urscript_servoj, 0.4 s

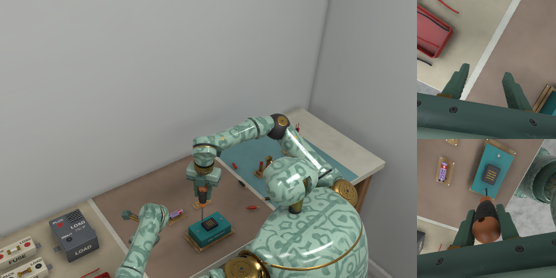R joints 132 3 -96 84 -95 108 -72, 452 51 239, 1 0 -100, -88 -47 -1, 33. L joints 102 68 -80 126 -138 108 32, 490 303 135, 34 5 -94, 16 -99 0, 55. Torso joints 230. Base. Camera -365 853 1373, 56 -56 -61, -70 -72 2
servoj([2.3125, 0.0494, -1.6759, 1.4741, -1.6574, 1.8807, -1.2651]) # right
rq_move(179) # right
servoj([1.7862, 1.1875, -1.4017, 2.2007, -2.4091, 1.8915, 0.5514]) # left
rq_move(127) # left
set_torso([0.230])
set_base([0.000, 0.000, 0.0000])

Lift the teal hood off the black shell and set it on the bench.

servoj([2.2970, 0.0953, -1.6470, 1.5212, -1.6973, 1.9172, -0.6272]) # right
rq_move(255) # right
servoj([1.7896, 1.1876, -1.4004, 2.2009, -2.4081, 1.8946, 0.5498]) # left
set_torso([0.228])
set_base([0.000, 0.000, 0.0001])
